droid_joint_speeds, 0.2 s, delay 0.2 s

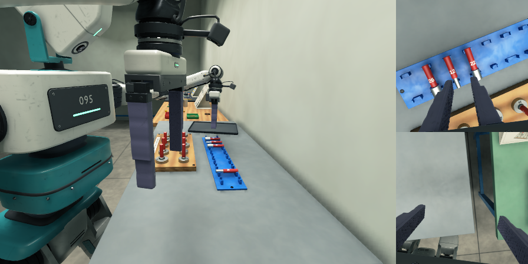R joints 120 37 -91 98 116 -103 64, 420 -160 225, 0 0 -100, 0 -100 0, 128. L joints 82 76 -62 80 -87 108 8, 433 503 115, 1 -15 -99, 4 -99 15, 31. Torso joints 334. Base. Camera 534 -454 367, -18 94 -29, 98 19 2

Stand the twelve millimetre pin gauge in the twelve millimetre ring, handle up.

[0.00, 0.00, 0.00, 0.01, 0.00, 0.00, 0.00, 0.00, 0.15, -0.45, -0.46, -0.68, -0.15, 0.17, 0.15, 0.76, 0.000, 0.000, 0.000, 0.00]
